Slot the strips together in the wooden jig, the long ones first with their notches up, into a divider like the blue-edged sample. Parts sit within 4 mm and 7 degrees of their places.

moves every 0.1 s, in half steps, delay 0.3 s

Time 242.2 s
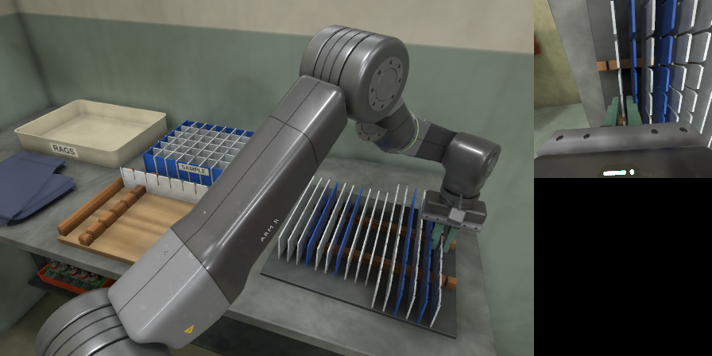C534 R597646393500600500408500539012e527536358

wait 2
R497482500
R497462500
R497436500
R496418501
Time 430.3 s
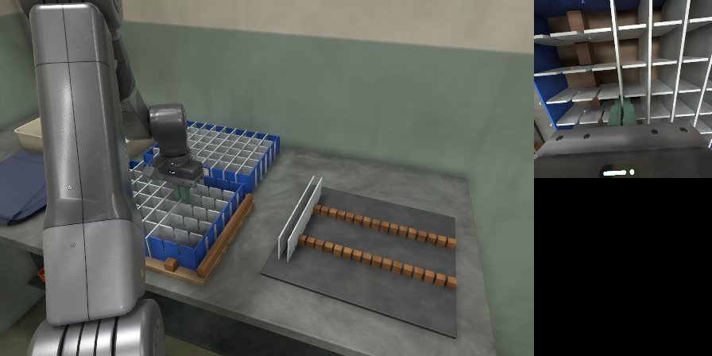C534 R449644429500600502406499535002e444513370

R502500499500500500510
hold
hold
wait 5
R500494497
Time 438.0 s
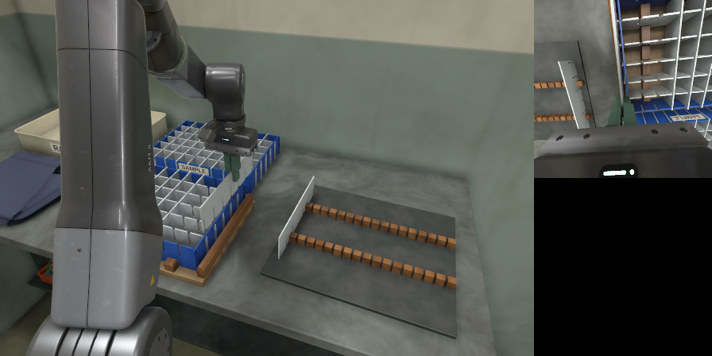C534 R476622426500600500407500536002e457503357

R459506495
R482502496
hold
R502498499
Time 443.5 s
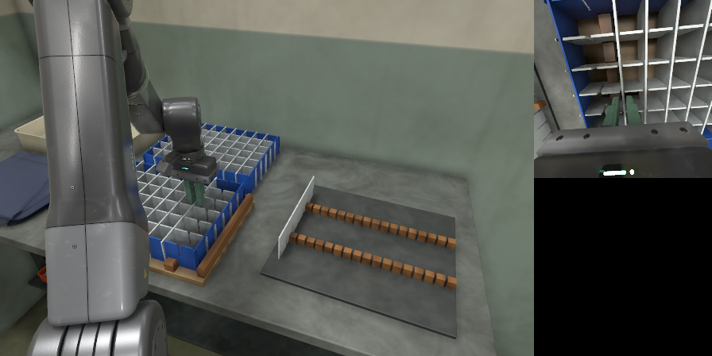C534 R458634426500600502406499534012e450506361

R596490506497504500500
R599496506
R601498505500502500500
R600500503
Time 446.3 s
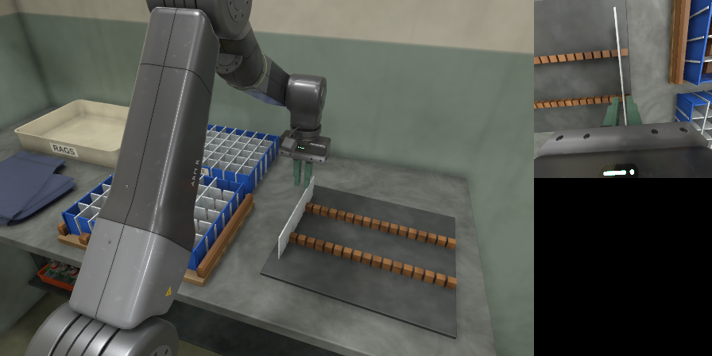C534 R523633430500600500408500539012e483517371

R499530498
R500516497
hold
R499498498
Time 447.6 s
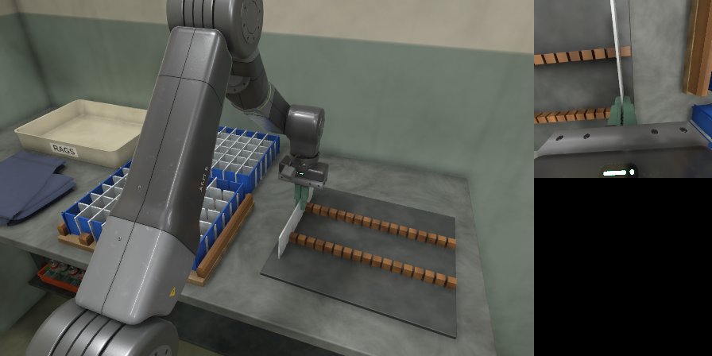C534 R523646430500600500408500539002e485522376

R497414500
R482408496
R462416493
R432446488
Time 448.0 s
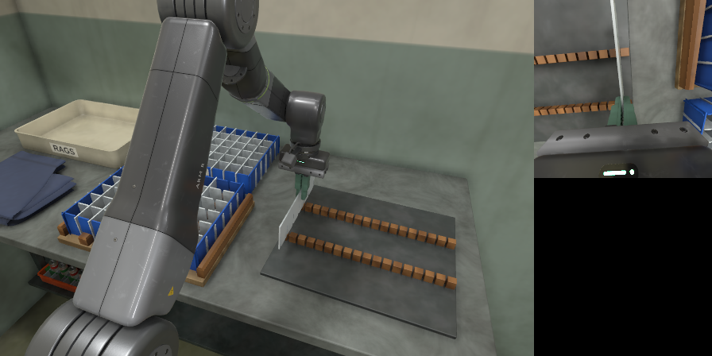C534 R523633430500600500408500539002e482516370

R405478486500498500500
R393494483500496500500
R390498482500496500500
R390502482
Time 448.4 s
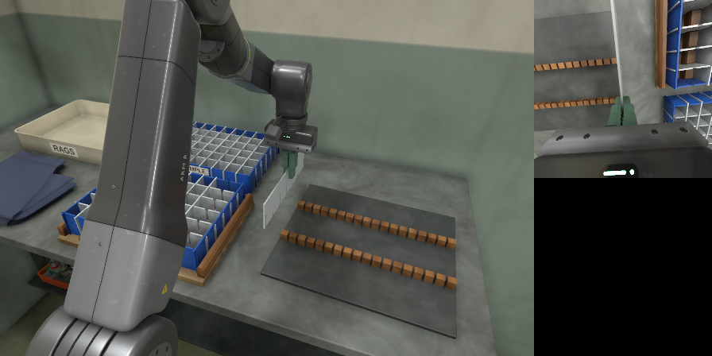C534 R509621428500600500408500539002e473508362

R391504481500498500500
R394506481500496500500
R400510482
R425510486500498503500
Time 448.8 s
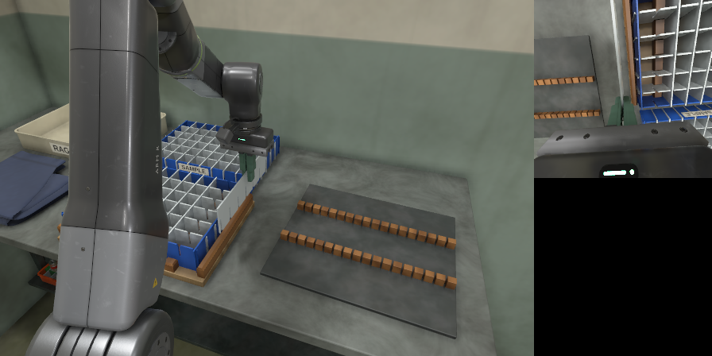C534 R484621424501600500407501537002e461503357

R453506490
R479502495
hold
hold
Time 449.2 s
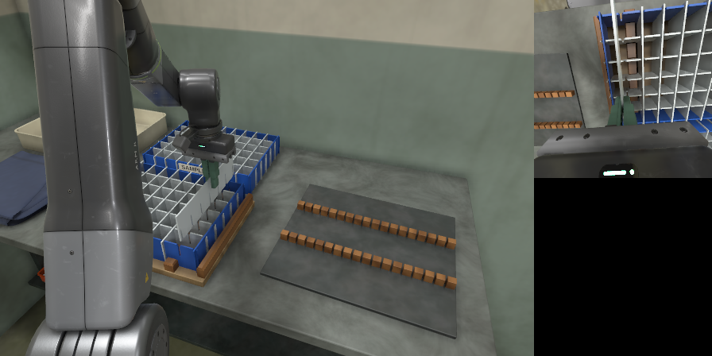C534 R467623422500600500406500535002e454502355

hold
hold
hold
hold
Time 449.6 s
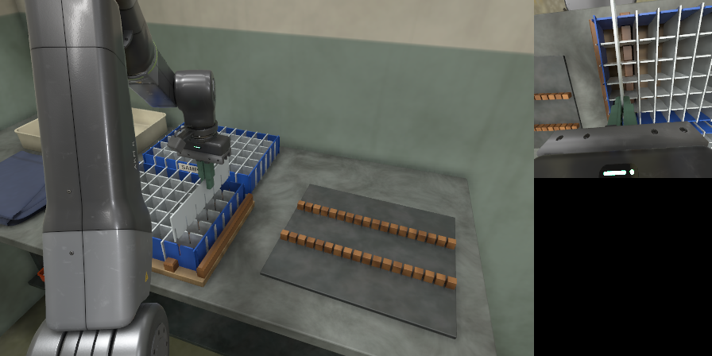C534 R467624422500600500406500535002e454502355

R502498496
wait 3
R500510500502500499500
R500522500503500498500
R499532498
R499536498
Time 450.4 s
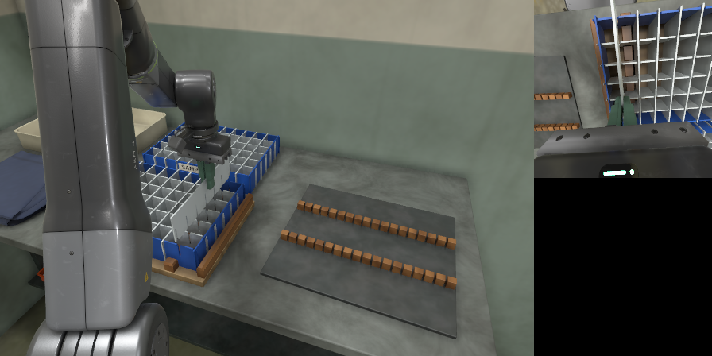C534 R467624422500600500406500535002e454503355

R502536499
R502530499
R500518497503500500500
hold
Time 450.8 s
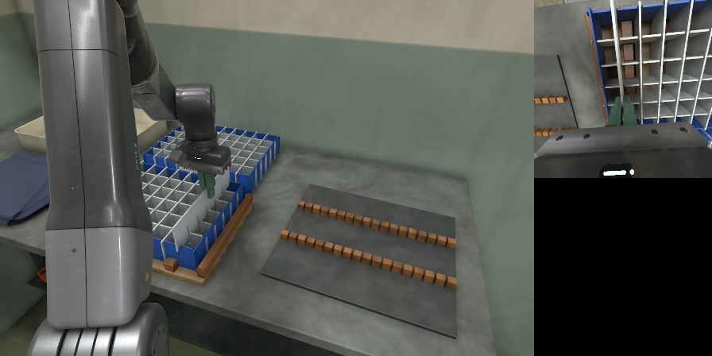C534 R467632422501600500406501535002e453505360

hold
hold
R502504499
R502510499
R502516499
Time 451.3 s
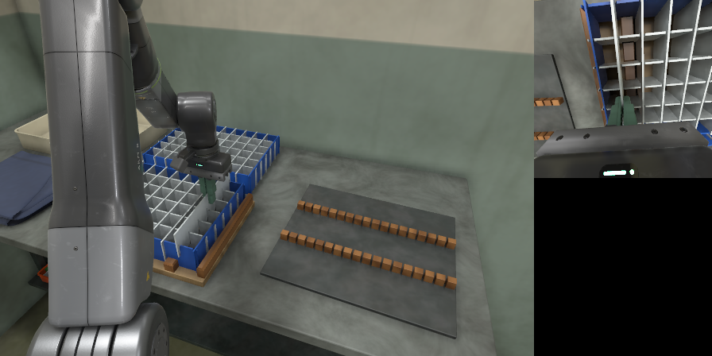C534 R467634422500600501406500535002e453506361

R502520499
R500522497
R500526497498500501500
R502526499
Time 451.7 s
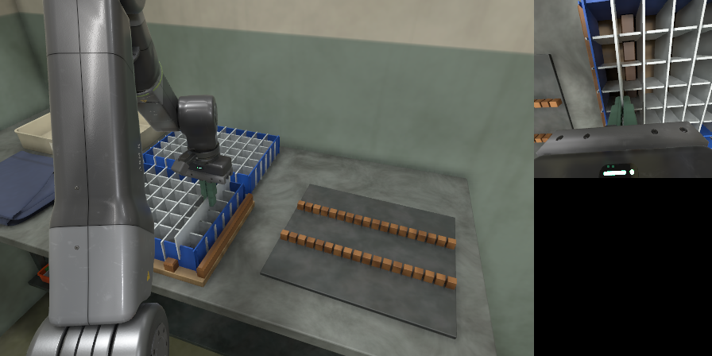C534 R467638422500600501406500535002e453508363

R502526499
R500520497500500500500
R500514497
hold
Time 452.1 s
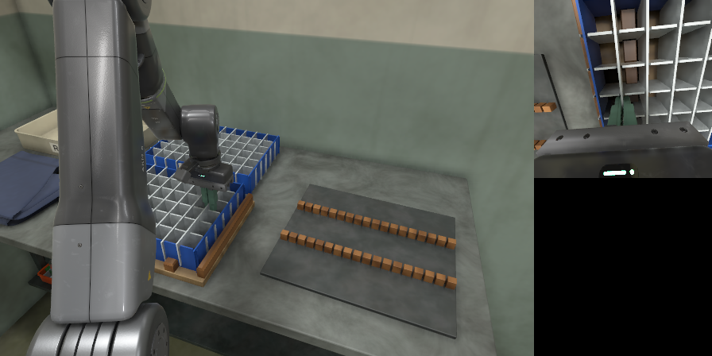C534 R467643422500600501406500535002e453510367

hold
R500500500500500500500
hold
hold
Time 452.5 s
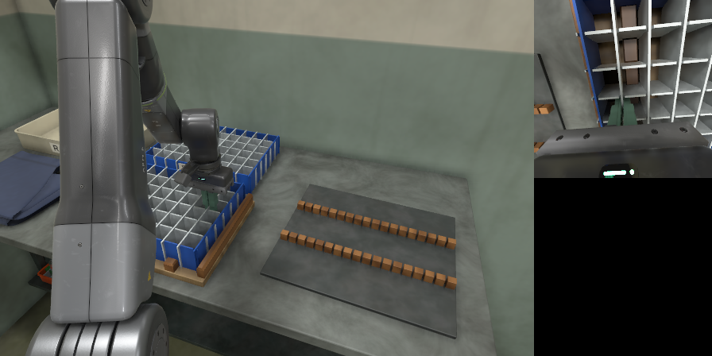C534 R467644422500600501406500535002e453511368

hold
hold
hold
R500498497
hold
hold
R500498497500500500510
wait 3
R499492498
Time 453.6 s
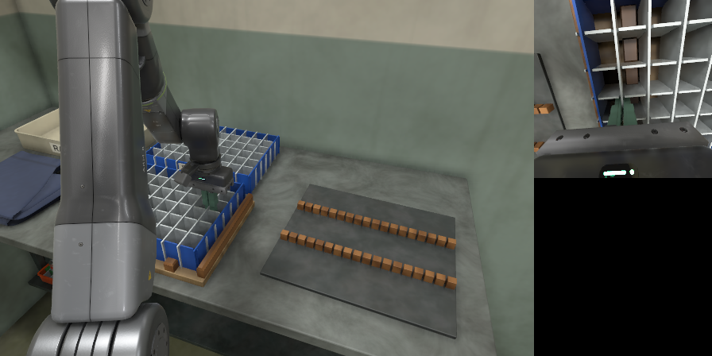C534 R467644422500600501406500535002e453511368

R500482497
R500460497
R502434499
R500416497500500500540
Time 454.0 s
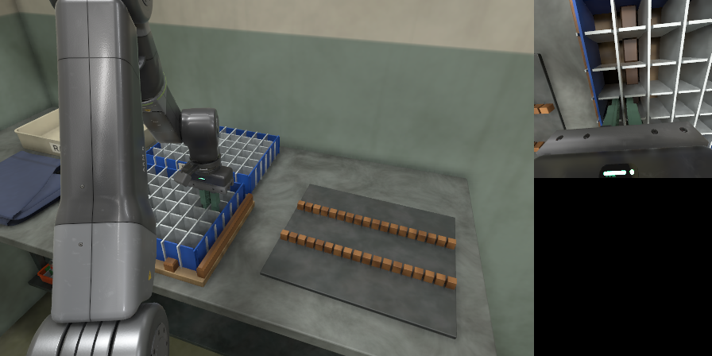C534 R467643422500600500406500535012e453510367

R500412497500500500540
R499412498500500500540
R502414499498500501540
R500424497498500501532
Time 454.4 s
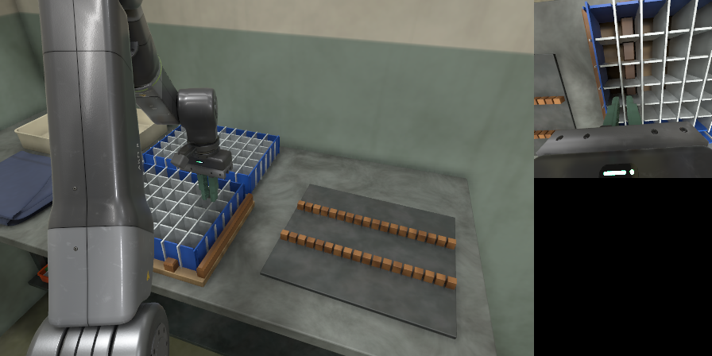C534 R467628422500600501406500535015e454503355

R500444497
R499466498
hold
hold
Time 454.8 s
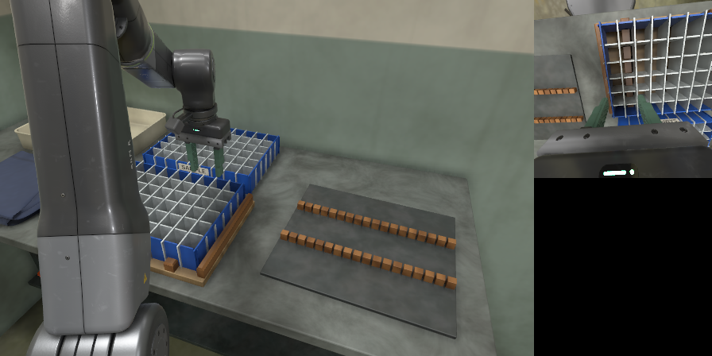C534 R467610422499600500406499535060e455498346

R502500499
hold
hold
hold
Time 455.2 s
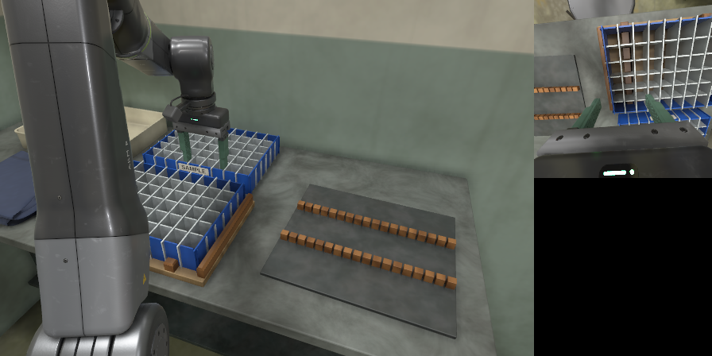C534 R467608422499600500406499535080e455498346

R486504505502500499460
R472510513502500499460
R453518525500500500460
R439526532500500500460
R432530536500500500460
R430528537500500500472
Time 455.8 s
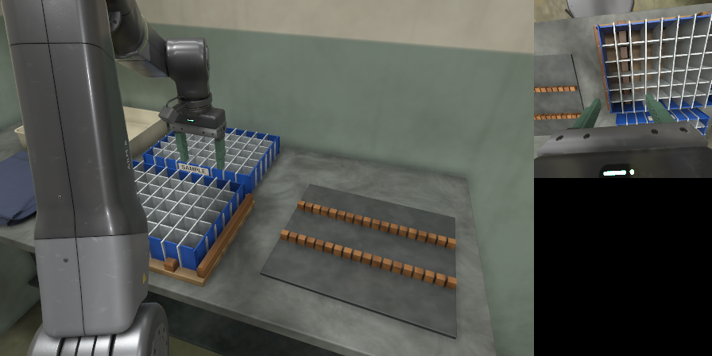C534 R463609424500600501406500535064e452499349

R432528536
R432528536
R430528537
R431528538
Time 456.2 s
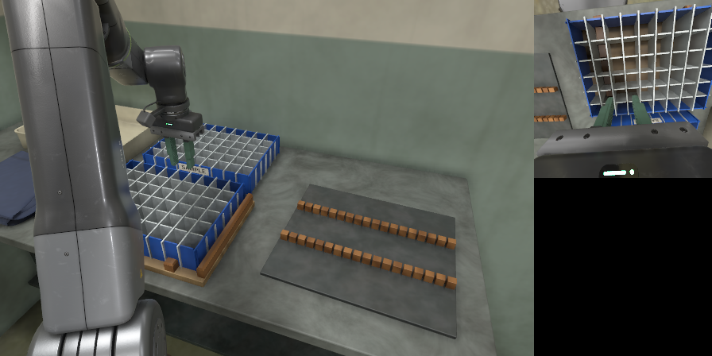C534 R447616433500600500406500535013e445505358

R433528537
R433526534
R432526536
R432528536
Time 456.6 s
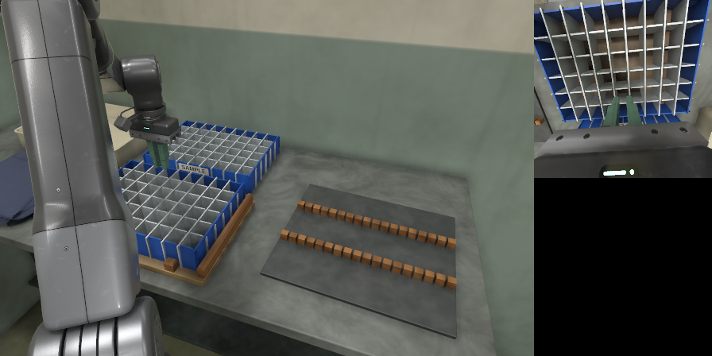C534 R432623442500600500406500535012e437512367

R433528534
R438526534
R450520527
R466512518
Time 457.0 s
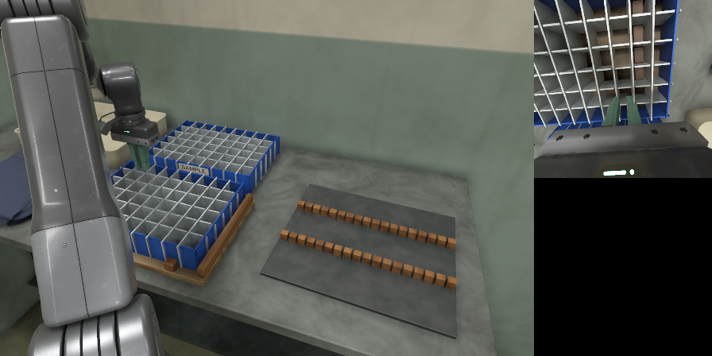C534 R417629450500600500406500535012e428521374

R485504506
hold
R500498497
hold
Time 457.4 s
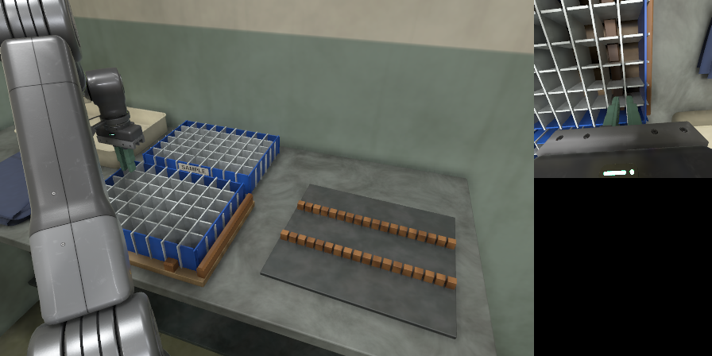C534 R407633456500600500406500535012e423527378

R500500497
R500508497
R502516496
R502526496
R500534497
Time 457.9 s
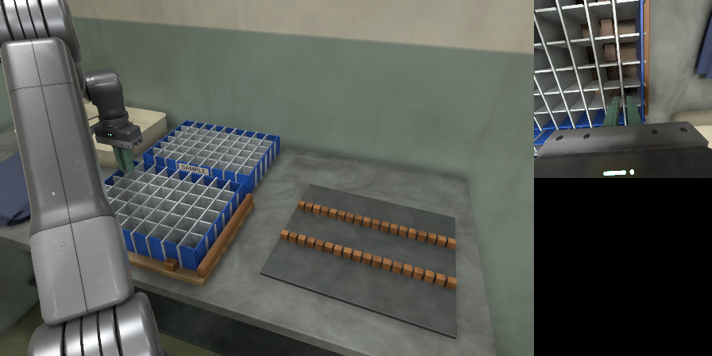C534 R406634456500600500406500535012e423527378

R500530497
R500520497
R500510497
hold
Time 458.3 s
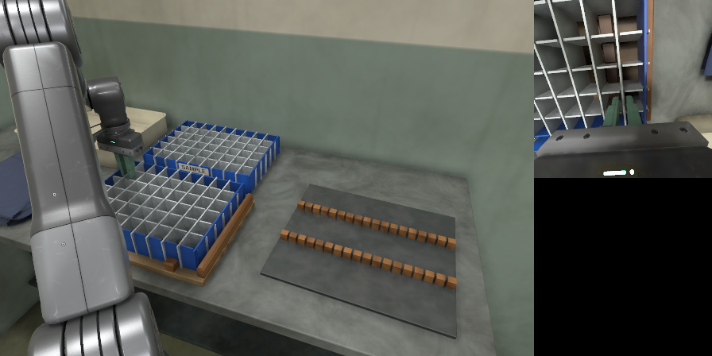C534 R406641455500600500406500535012e422530380

hold
R500496497500500500488
hold
hold
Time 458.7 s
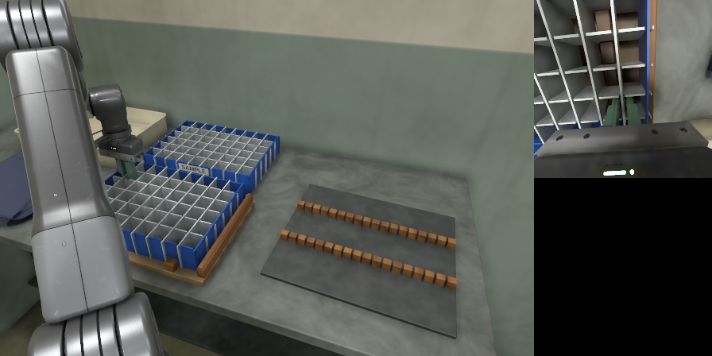C534 R406643455500600500406500535012e422531381

hold
hold
hold
hold
R502502499
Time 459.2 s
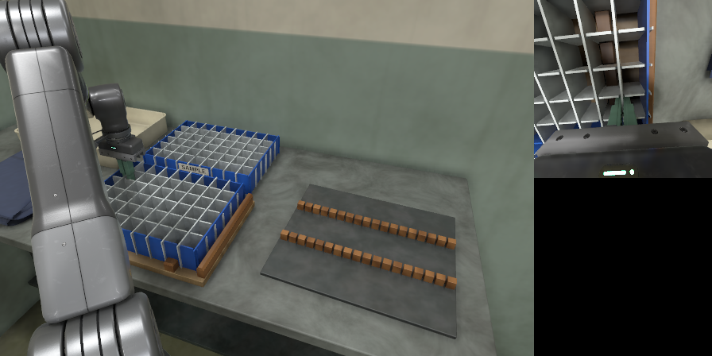C534 R406643455500600500406500535002e422531381

R502506499
R502508499
R503510498
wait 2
R502498499500500500500
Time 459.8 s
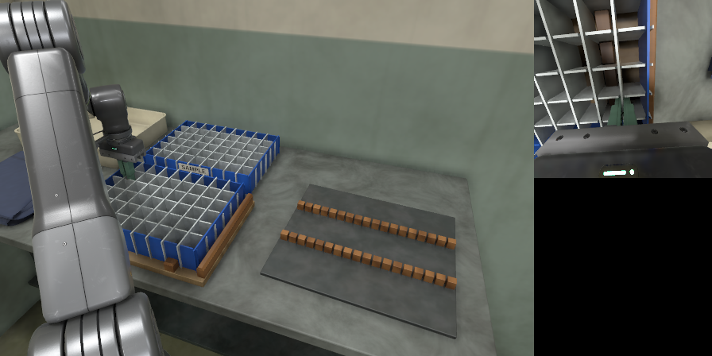C534 R406644455500600499406500535002e422532381

hold
hold
hold
R500498497500500500510
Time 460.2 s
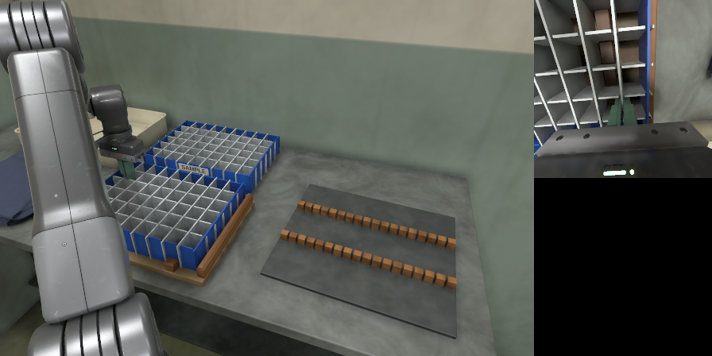C534 R406644456500600499406500535002e422532381

hold
hold
hold
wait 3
R502490499
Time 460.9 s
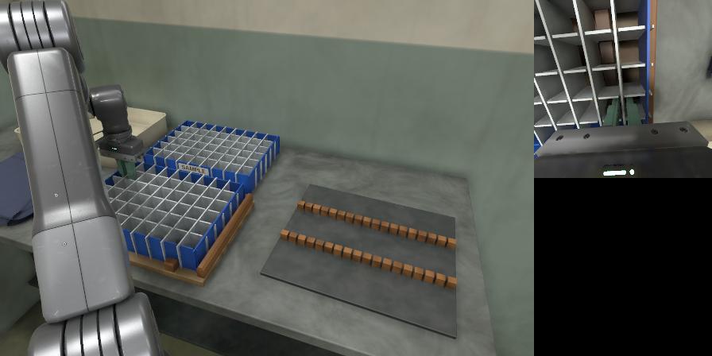C534 R406644455500600499406500535012e422532381

R502478496
R502454496503500500500
R500428497502500499540
R500414497500500500540
R500412497500500500540
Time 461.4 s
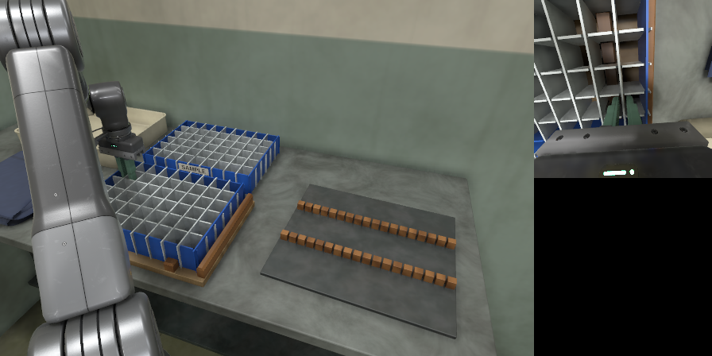C534 R406639455500600500406500535012e423529379

R502410499500500500540
R502412499500500500540
R502426499500500500538
R500446497
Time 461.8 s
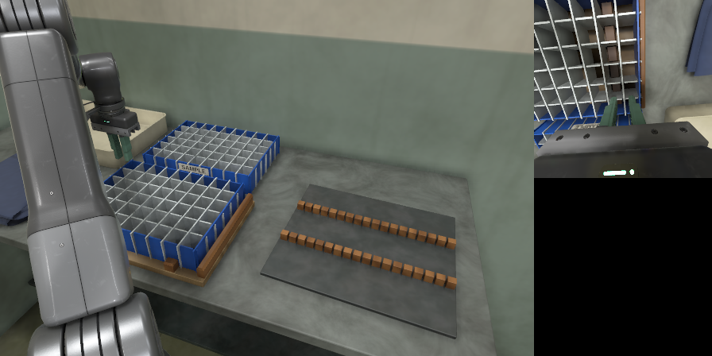C534 R406619455500600500406500535041e425521373

R500470497
hold
hold
hold
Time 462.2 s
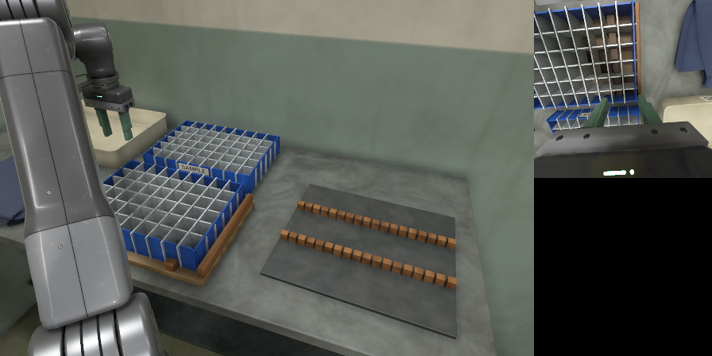C534 R406607455500600500406500535075e427518370

hold
hold
hold
hold
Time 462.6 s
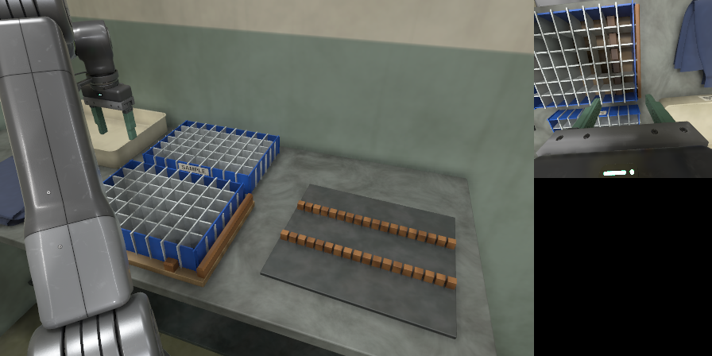C534 R406607455500600500406500535079e427518370

hold
hold
hold
hold
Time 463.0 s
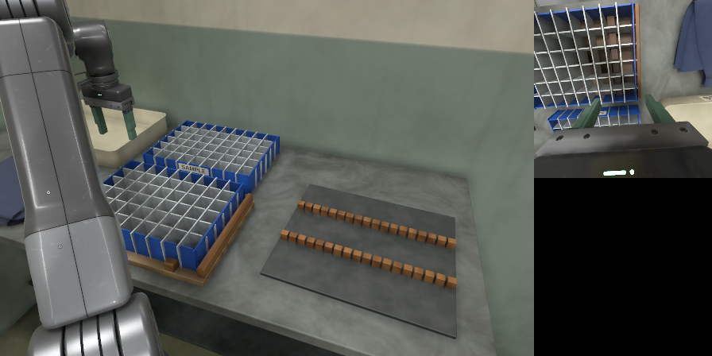C534 R406607455500600500406500535079e427518370

done
